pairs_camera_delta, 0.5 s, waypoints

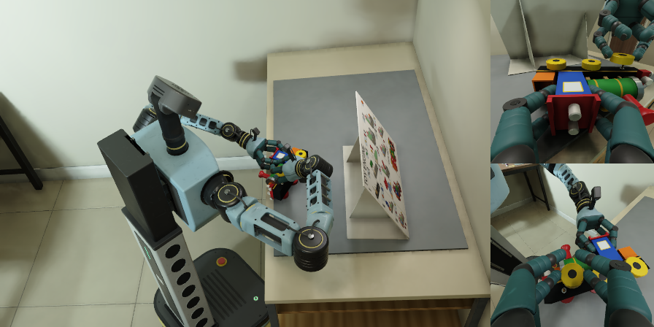R 116 16 1781, -48 0 88, 73 -56 40, 11, tips 19 -16 129, 19 12 127, -19 24 131, -19 -24 131. L 125 -12 1908, 81 48 -33, -58 62 -52, 38, tips 19 27 131, 19 -27 130, -19 -27 131, -19 27 131. Base. Camera 2213, -13 -68 -72

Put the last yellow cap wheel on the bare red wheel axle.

R: position x=+2 y=+18 z=-17 rotation rx=+1.1 ry=-1.1 rz=+0.3 grip=-1 thumb thumb_x=+0 thumb_y=+0 thumb_z=+0 index index_x=+0 index_y=-1 index_z=+0 middle middle_x=+0 middle_y=-12 middle_z=-3 ring ring_x=+0 ring_y=+12 ring_z=-3 | L: position x=+0 y=+0 z=-1 rotation rx=-0.1 ry=+0.0 rz=+0.0 grip=-15 thumb thumb_x=+0 thumb_y=-10 thumb_z=-2 index index_x=+0 index_y=+18 index_z=-5 middle middle_x=+0 middle_y=+19 middle_z=-6 ring ring_x=+0 ring_y=-19 ring_z=-5 | base forward=+0 left=+0 turn_left=+0.0
